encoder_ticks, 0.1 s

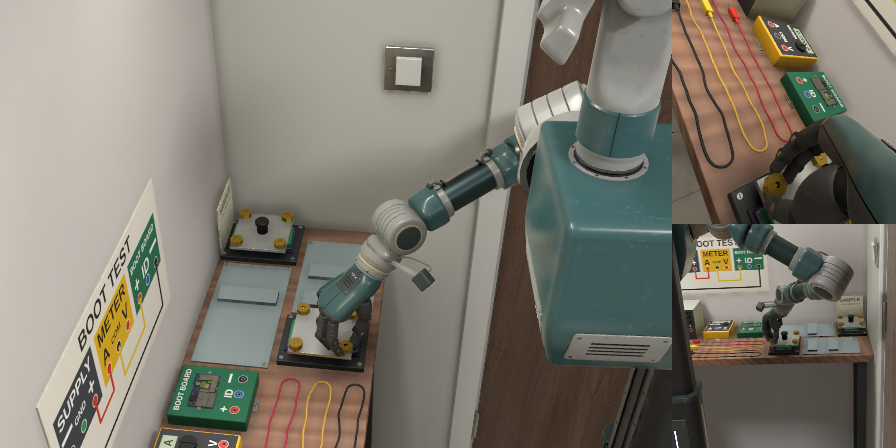R joints -32 57 -6 116 51 -33 -10, 333 -261 42, 1 1 -100, 84 54 1, 17, tips 14 29 124, 24 62 125, 7 60 126, -10 42 58, -22 41 53. Torso joints 856. Base. Camera 290 770 1108, 4 -78 -62, -100 -5 0
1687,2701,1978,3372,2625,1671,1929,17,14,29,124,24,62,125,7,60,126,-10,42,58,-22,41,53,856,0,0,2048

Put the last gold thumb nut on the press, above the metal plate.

1685,2696,1983,3373,2616,1667,1937,2,15,37,122,23,58,124,6,56,124,-10,42,58,-22,41,53,856,0,0,2048
